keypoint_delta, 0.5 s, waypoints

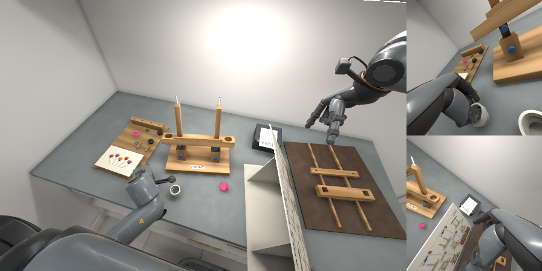R 320 349 318, -21 88 -42, 20 46 87, 70, tips 17 -13 122, 29 103 124, 6 44 75, -13 40 67. L -212 652 319, -2 100 6, 47 6 -88, 14, tips 17 -31 123, 25 -62 125, 6 -61 124, -13 -41 65. Base. Head 17 49. Camera 685, 0 75 66, 100 0 0

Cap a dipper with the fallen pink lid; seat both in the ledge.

R500500500501502504499498496t500500500i501502499m500500500r500500499 L499492500498501503503501496t500500500i500500500m500500500r500500501 B500500500
